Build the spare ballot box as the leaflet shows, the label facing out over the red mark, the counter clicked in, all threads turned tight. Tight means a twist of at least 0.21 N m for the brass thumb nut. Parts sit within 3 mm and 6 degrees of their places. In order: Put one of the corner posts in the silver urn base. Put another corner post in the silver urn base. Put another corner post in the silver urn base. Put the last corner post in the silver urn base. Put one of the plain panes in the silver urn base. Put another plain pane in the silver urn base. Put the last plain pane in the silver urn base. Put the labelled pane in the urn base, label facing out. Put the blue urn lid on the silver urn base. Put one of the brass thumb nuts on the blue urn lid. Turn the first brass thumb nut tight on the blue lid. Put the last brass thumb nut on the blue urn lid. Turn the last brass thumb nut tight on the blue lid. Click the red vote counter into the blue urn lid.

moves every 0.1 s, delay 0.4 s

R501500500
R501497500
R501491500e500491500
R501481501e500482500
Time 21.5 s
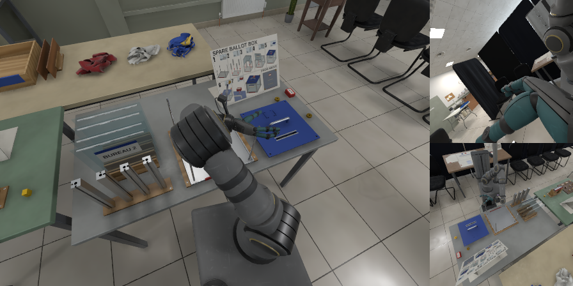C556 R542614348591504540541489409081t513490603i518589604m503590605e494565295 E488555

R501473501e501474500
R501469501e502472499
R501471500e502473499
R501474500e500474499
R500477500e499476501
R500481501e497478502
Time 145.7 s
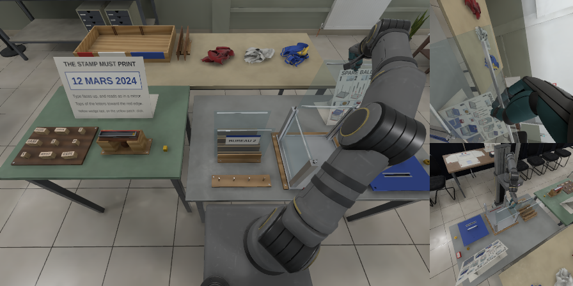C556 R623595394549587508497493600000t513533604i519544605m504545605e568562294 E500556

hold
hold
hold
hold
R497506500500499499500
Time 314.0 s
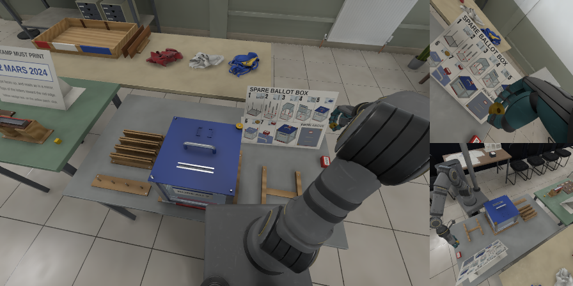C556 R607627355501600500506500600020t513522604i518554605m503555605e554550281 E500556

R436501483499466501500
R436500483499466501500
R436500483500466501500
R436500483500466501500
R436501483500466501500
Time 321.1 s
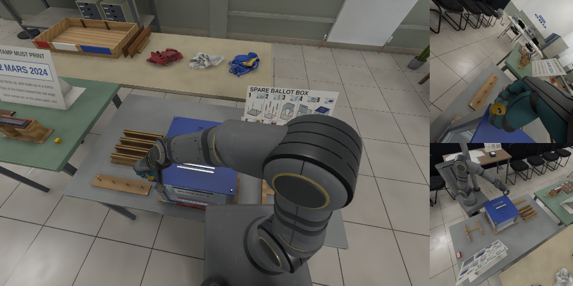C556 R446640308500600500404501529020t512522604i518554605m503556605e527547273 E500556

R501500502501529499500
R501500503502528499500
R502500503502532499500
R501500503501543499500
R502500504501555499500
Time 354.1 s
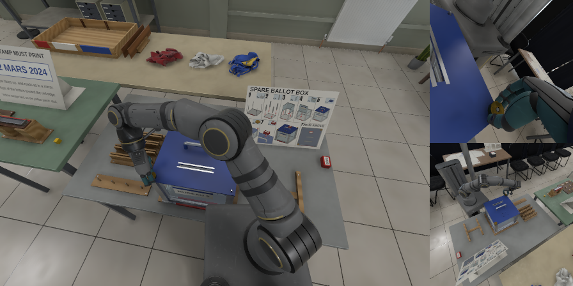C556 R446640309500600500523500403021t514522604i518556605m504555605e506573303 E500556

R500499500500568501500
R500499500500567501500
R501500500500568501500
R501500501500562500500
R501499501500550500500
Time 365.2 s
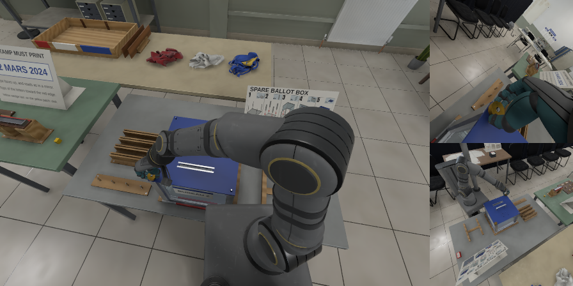C556 R446641309500600500401500514021t512522604i519555606m504556605e527548276 E500556

R501499501500525500500
R502499501500525500500
R502499501500525500500
R502499501500533500500e487502487
R501499502500547500500
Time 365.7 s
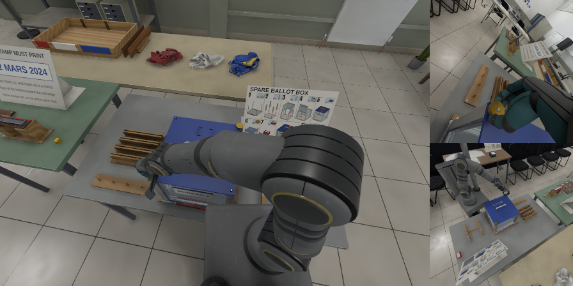C556 R446641309500600500414500551021t511523604i519555606m504556605e526547269 E500556

R501499502501560500500
R502499502501567500500
R502499502501569500500
R502499502500569500500
R503499501500565499500
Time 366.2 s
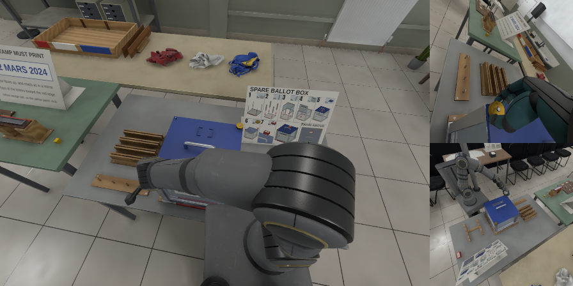C556 R446641308500600499445501583021t511523604i519556606m504557606e521547263 E500556

R504499500499558499500
R504499500499543500500
R503499500499524500500t513523492
Rt515523492m500493498
hold
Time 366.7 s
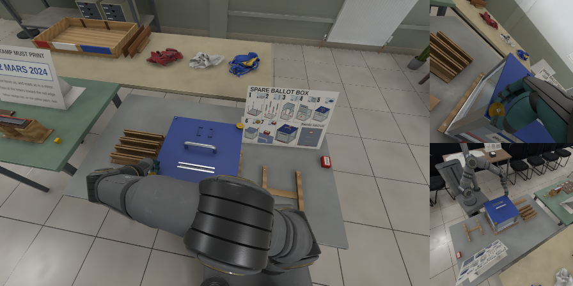C556 R446641309499600501542500591021t507523603i519554605m504558606e503556259 E500556

hold
Ri498489496m500493497
R500499501500501501500
R500499501500504501500
R501499501500509500500
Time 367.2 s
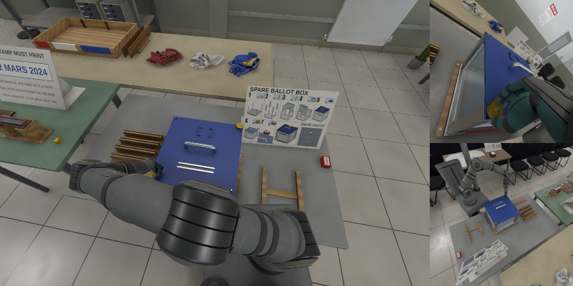C556 R446641309500600500572500569019t507523603i519555606m504555605e495562260 E500556

R501499501500514500500
R501499501500516500500
R501499502500514501500
hold
hold
R500499502499502500500
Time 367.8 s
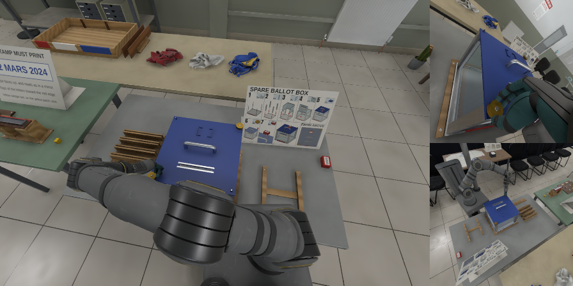C556 R446641309500600500579499562019t507524603i520556605m504556605e494563261 E500556

hold
hold
hold
R501499502500506500500
R501499502500511500500
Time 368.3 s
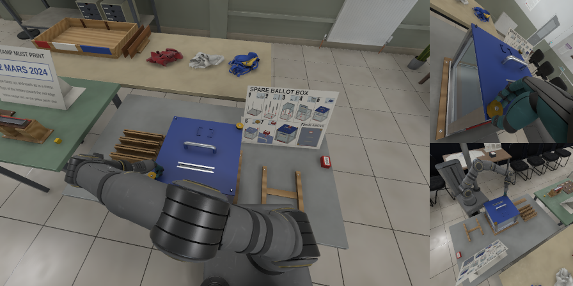C556 R446641309500600500584500554019t507524603i520556605m504556605e492565262 E500556

R501499502500516500500
R501499502500516501500
R500499502500512501500
Rt513521492
R500499505t516520492m500496499
hold
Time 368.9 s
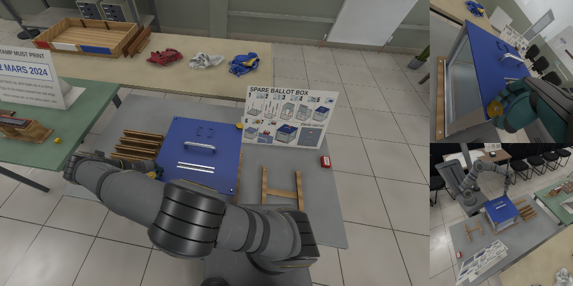C556 R446641309501600500589499546019t506524603i520557606m504555605e490567263 E500556

hold
Rt508510497i499493498m500499499
Rt499500500i500500501m500501500
Rt499499500i500501500m500502500
Rt501499500i500502500m500502500
Rt502499500i500502499m500502500
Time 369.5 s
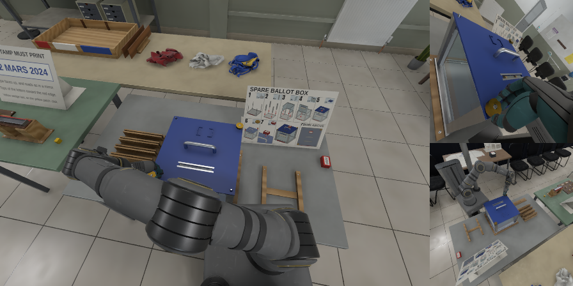C556 R446641308500600500593500537016t508526603i519557606m504552604e489568264 E500556

Rt503498500i500503500m500503500
Rt506493501i500505500m500508500
Rt508493501i499503500m500509500
Rt509494501m500505501
Rt504498501
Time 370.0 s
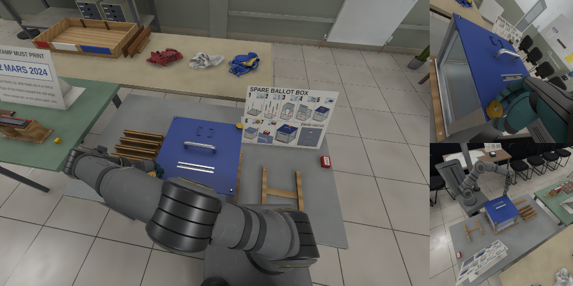C556 R446641309500600500593500536023t504522603i519560605m504555604e489568264 E500556

Rt500500501
Rt499501500
Rt499501500
hold
hold
R501490500t500495500i500505500m500505500
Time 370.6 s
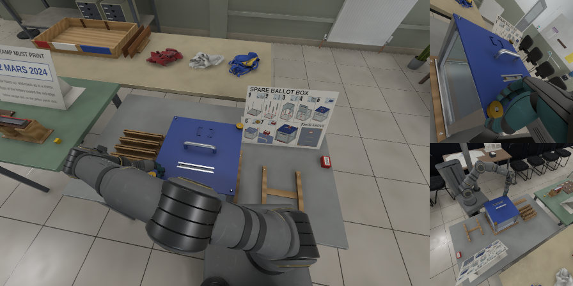C556 R446641309500600500593500536035t513515605i518563606m504563605e489568264 E500556

R502480503t500489500i500511500m500511500
R506468516501502501500
R512465532502504502500
R521467552503506503500
R528474565505507503500
R536485571505508503500
R540493572506508503500
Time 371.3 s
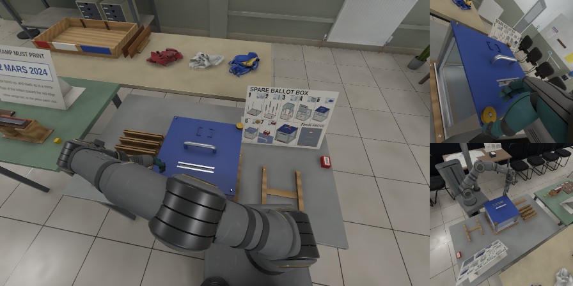C556 R447634312499600501594501535054t513506605i518573606m504573606e491567264 E500556

R545498569506507503500
R548499567506507503500
R552500564506506504500
R555500562506506504500
R559500558506505505500
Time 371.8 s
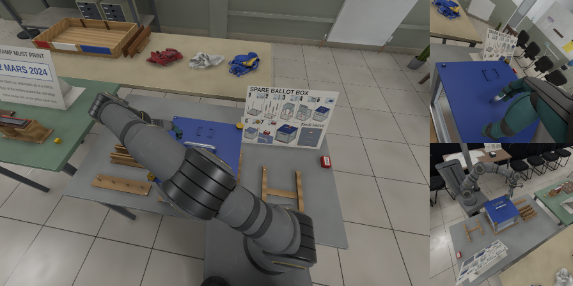C556 R460625340495600508597503525056t513505605i518574606m504574605e494565274 E500556

R561499555506505505500
R565500551506504505500
R567500548506504505500
R570500543506503504500
R572499539506503504500
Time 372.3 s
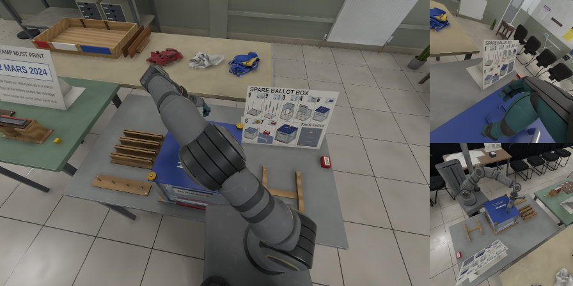C556 R483625368490598517598507516056t513505605i518574606m504574605e499565285 E500556

R575500535506503504500
R577500531506503504500
R578500526507503503500
R579500521507503501500
R580500516508503500500
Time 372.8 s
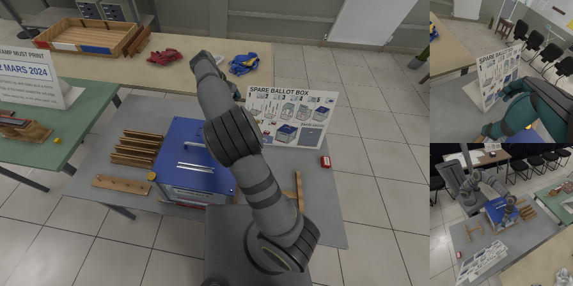C556 R512625388485596525599513511056t513505605i518574606m504574605e507564294 E500556

R581500511507504500500
R582500507508504499500
R582500502508504498500
R582500497508504497500
R581500493508505497500
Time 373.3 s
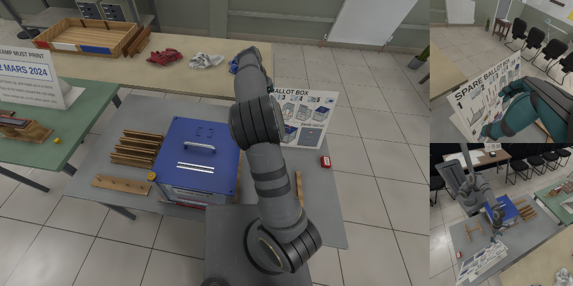C556 R546625399483592535599515508056t513505605i518574606m504574605e518563301 E500556

R581500488507505496500
R580500484507505495500
R579500478507505494500
R576500475507506494500
R567500475506505494500
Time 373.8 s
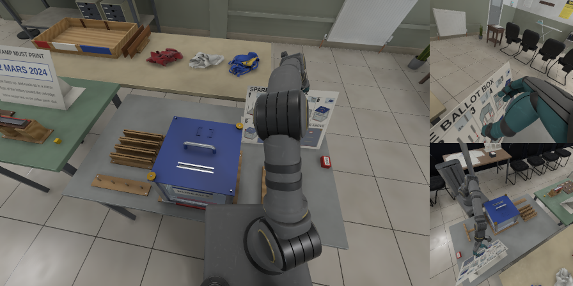C556 R582625400488588547599512503056t513505605i518574606m504574605e530563305 E500556

R556500477504504495500
R539500482503503496500
R525500487
R511500493
hold
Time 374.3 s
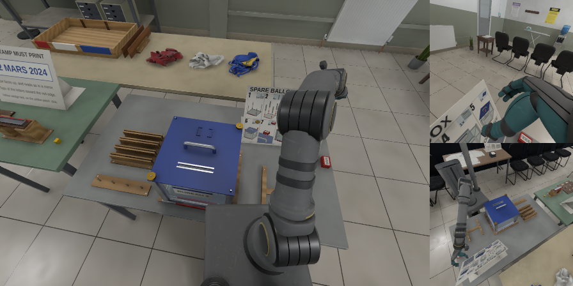C556 R615625391500583555600503496056t513505605i518574606m504574605e541563306 E500556

hold
R500500501
hold
B499500499
B494503489
B485509472
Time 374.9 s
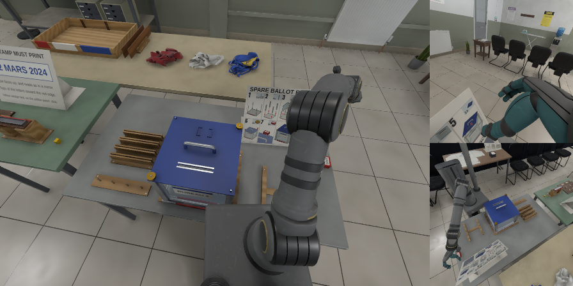C556 R624625386503582557600501494056t513505605i518574606m504574605e546563305 E500556

B475516454
B470519445
B471518447
B478513459
B488507478
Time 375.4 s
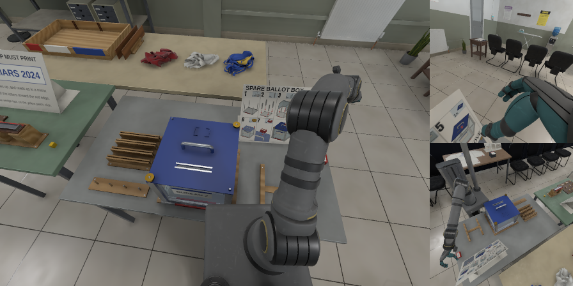C556 R624626386503582557600501494056t513505605i518574606m504574605e545563306 E500556

hold
hold
hold
hold
hold
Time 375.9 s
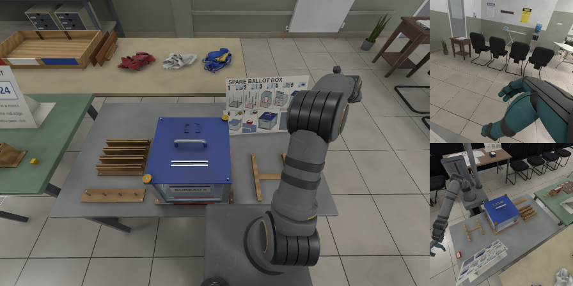C556 R624625387503582557600501494056t513505605i518574606m504574605e546563306 E500556

hold
R500511500
R500524500
R499542500
R500552501
R499560500
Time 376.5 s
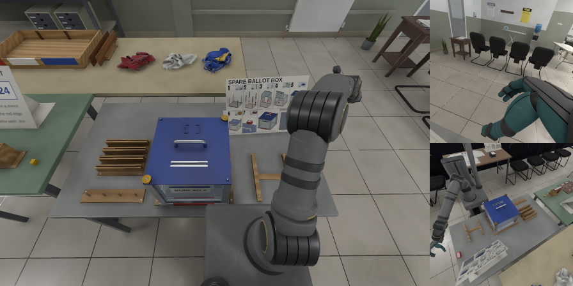C556 R624626387503582557600501494056t513505605i518574606m504574605e546563305 E500556

R499562500
R499564500
R500564500
R500564500
R499563500
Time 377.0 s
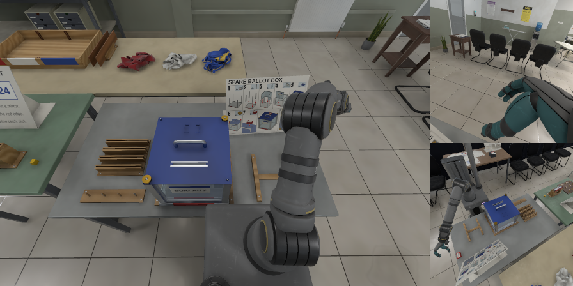C556 R624643387503582557600501494056t513505605i518574606m504574605e546569311 E500556

R499561500
R499556500501500499500
R499545500
R499533500
R500518500
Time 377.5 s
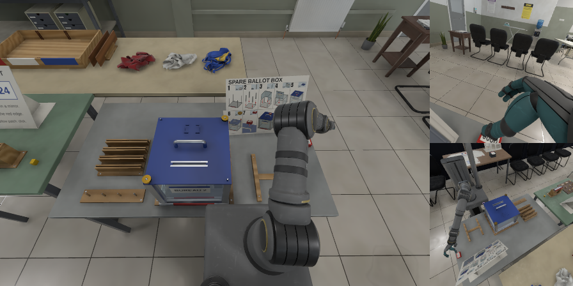C556 R623671387503582557600501494056t513505605i518574606m504574605e547586321 E500556

hold
R500501500
hold
hold
hold
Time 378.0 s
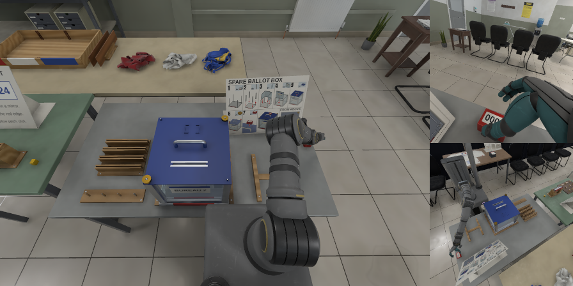C556 R623690387504582557600500494056t513505605i518574606m504574605e547601325 E500556

hold
R501511500500499500500
R501522500499498500500
R501529500499497500500
R500526501
R500517500
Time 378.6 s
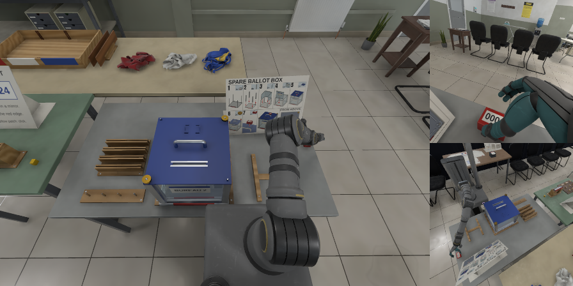C556 R623690387504582558600500494056t513505605i518574606m504574605e547602325 E500556

hold
hold
R500500500
hold
Rt500502500i500498500m500497500
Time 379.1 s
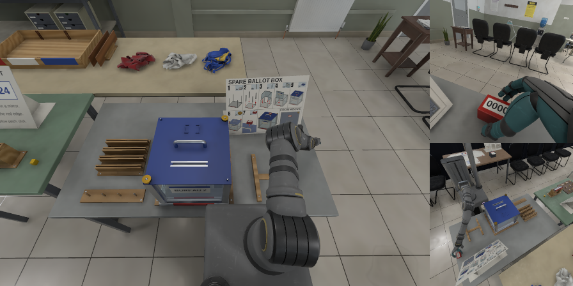C556 R623701387502582557600500497056t513505605i518574606m504574605e550610325 E500556

Rt500505500i500496500m500495500
Ri500496500m500495500
Rt500504500i500496500m500495500
Rt500504500i500495500m500495500
Rt500504500i500495500m500495500
Rt500504500i500495500m500495500
Rt500504500i500495500m500495500
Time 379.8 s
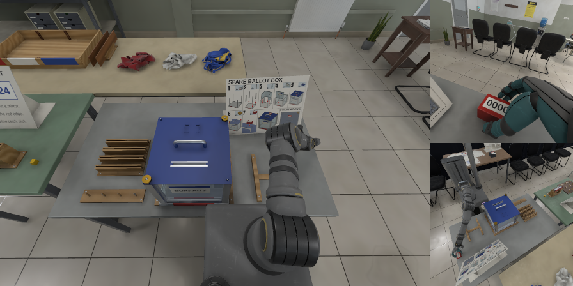C556 R623701387502582557600500497048t513509605i518570606m504569605e550610325 E500556

Rt500504500i500494500m500495500
Rt500504500i500494500m500494500
Rt500499500i500494500m500499500
Rt500507499i500496499m500498499
Rt501521495i499489496m500494497
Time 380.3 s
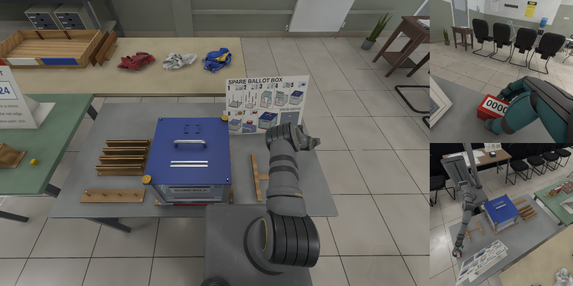C556 R623701387502582557600500497035t513514605i518563606m504562606e550610325 E500556

Rt503532490i499483494m500490496
Rt503533488i499481493m500490496
Rt503533488i499480493m500488496
hold
Ri500479493
hold
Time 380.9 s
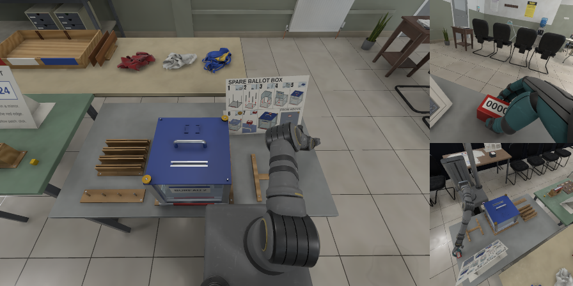C556 R623701387502582557600500497030t513516604i518559605m504559605e550610325 E500556

hold
Rt505532489i499483495
hold
hold
Rt502531489
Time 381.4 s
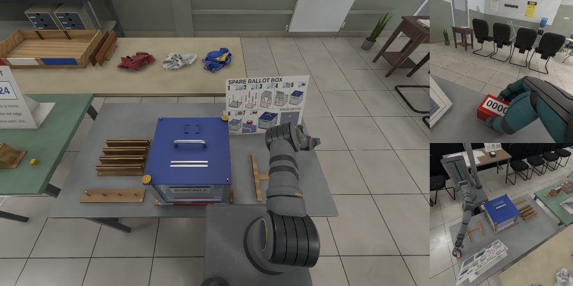C556 R623701387502582557600500497030t513517604i518559605m503559605e550610325 E500556

Rt500531489
Rt499531488
hold
hold
hold
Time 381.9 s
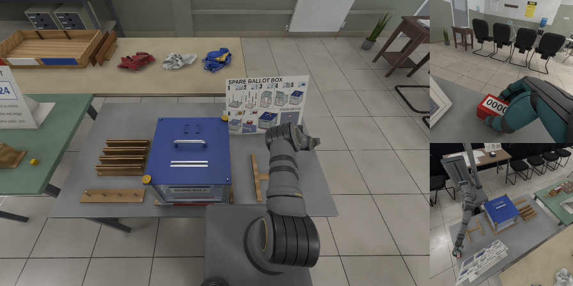C556 R623701387502582557600500497030t515517605i517560605m503559605e550610325 E500556

R500491500
R500482500
R500472501
R501469500
R501471500
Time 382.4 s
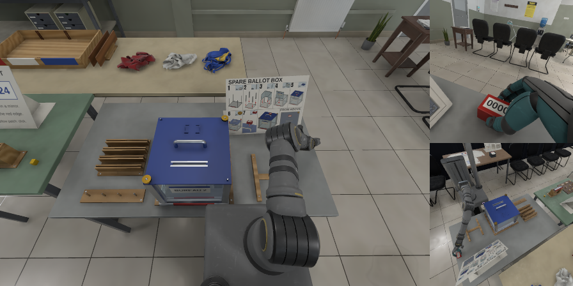C556 R623701387502582557600500497030t513517604i517560605m503559605e550610326 E500556

R501477499
R500486500
hold
hold
hold
